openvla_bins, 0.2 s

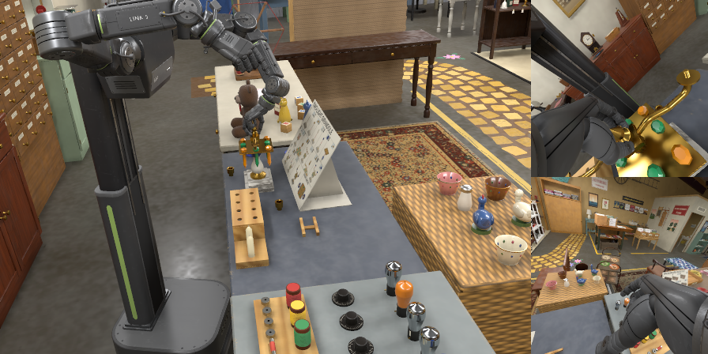R -33 -262 1243, 34 58 74, 81 22 -54, 53, tips 12 -5 104, 12 84 105, 5 37 62, -8 34 55, -18 33 50. L -43 -170 1948, 6 89 46, 100 -8 2, 17, tips 15 -23 104, 22 -52 105, 6 -53 105, -8 -36 47, -19 -35 43. Base. Camera 961, -7 -89 -46

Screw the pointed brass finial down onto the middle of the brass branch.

128 128 128 128 128 128 167 128 128 128 128 128 128 128 128 128 128 128 128 128 128 128 128 128 128 128 128 128 0 128 128 128 128 128 128 128 128 128 128 128 128 128 128 128 128 128 128
